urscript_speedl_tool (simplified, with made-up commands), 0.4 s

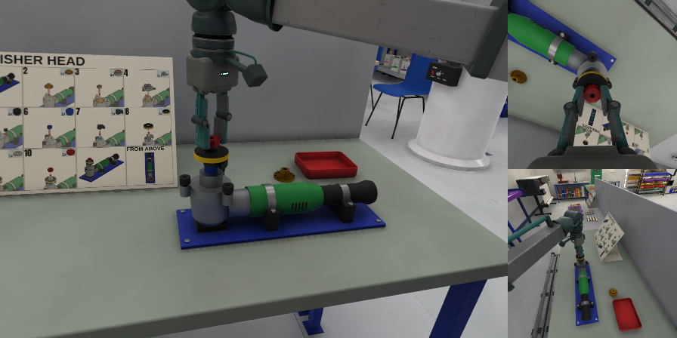R -57 216 561, 0 100 0, -67 0 -74, 27. Base. Camera 403, 3 44 90, 100 -7 0

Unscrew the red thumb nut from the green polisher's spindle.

speedl(in_tool([0.000, 0.000, 0.000, 0.00, 0.00, -0.03]), a=5)
rq_move(144)
set_base([0.000, 0.000, 0.000])
